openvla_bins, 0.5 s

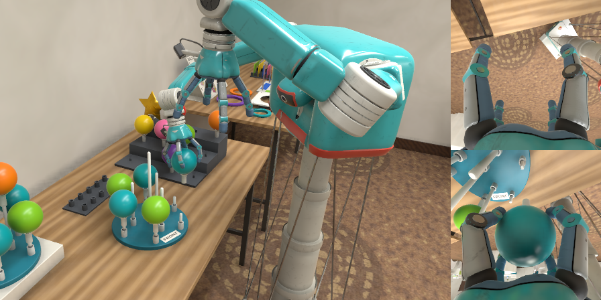R -136 40 1360, 19 97 15, 98 -18 -10, 81, tips 0 -49 123, 49 0 123, 0 45 123, -46 0 123. L -22 -74 796, -7 90 43, -25 -43 87, 126, tips 0 73 123, 73 0 123, 0 -73 123, -73 0 123. Base. Camera 1602, 7 -90 -43

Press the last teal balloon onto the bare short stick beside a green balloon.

124 180 90 126 151 139 135 128 128 128 128 128 128 128 128 128 128 128 128 128 128 128 128 128 128 255 128 128 128 128 128 128 128 128 128 128 128 128 128 128 128
